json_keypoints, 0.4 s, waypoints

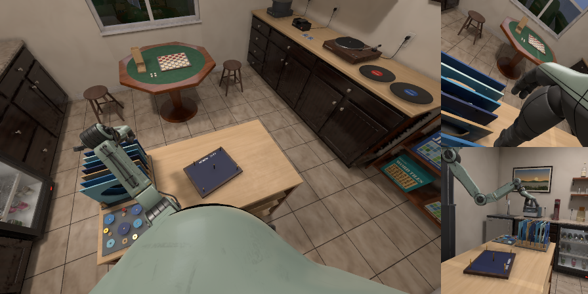R 638 365 328, 3 0 -100, 100 5 3, 90, tips 20 1 151, 30 108 150, 8 111 150, -14 48 80. Base. Camera 103 -11 974, 59 -9 -80, -15 -99 0
{"arm": {"points": [634.7, 365.0, 448.3, 583.6, 362.0, 326.6, 693.2, 367.9, 330.0], "thumb": [19.6, 0.7, 151.0], "index": [30.2, 108.1, 150.2], "middle": [8.1, 111.1, 149.8], "ring": [-13.6, 48.1, 79.7]}, "base": [0.0, 0.0, 0.000]}

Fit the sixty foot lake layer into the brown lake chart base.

{"arm": {"points": [627.1, 444.1, 401.1, 597.6, 439.3, 277.3, 681.6, 452.9, 286.3], "thumb": [19.7, 9.6, 148.7], "index": [30.7, 90.0, 150.1], "middle": [8.1, 93.1, 149.8], "ring": [-13.7, 48.1, 79.6]}}
